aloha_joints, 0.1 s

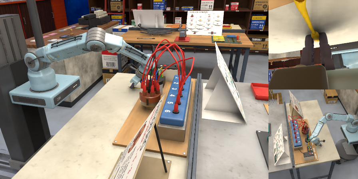R joints 6 68 42 74 -53 96 11, 565 177 16, -54 4 -84, -7 -100 1, 10. Torso joints 437. Base. Camera 943 -998 575, -27 86 -43, 96 29 -3
[0.097, 1.186, 0.740, 1.284, -0.929, 1.680, 0.194, 0.14, 0.437, 0.000, 0.000, 0.000]

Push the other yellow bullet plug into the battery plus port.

[0.102, 1.139, 0.747, 1.321, -0.924, 1.642, 0.225, 0.00, 0.438, 0.000, 0.000, 0.000]
